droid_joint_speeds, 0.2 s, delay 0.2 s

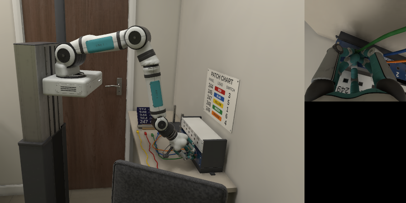R joints 12 68 100 -29 -35 -51, 690 -60 69, 70 13 -70, 19 91 37, 5, tips 0 -16 144, 14 5 143, 4 9 141, -5 2 138, 7 -2 130. Torso joints 868. Base. Camera 500 -1167 651, -2 96 -27, 100 4 5

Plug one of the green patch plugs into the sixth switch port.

[0.00, 0.02, -0.02, -0.01, -0.03, 0.00, 1.00, 0.000, 0.000, 0.000, 0.004, -0.007, 0.002, 0.003, -0.006, -0.005, 0.000, 0.000, 0.000, 0.000, 0.000, 0.000, 0.000, 0.000, 0.000, 0.00]
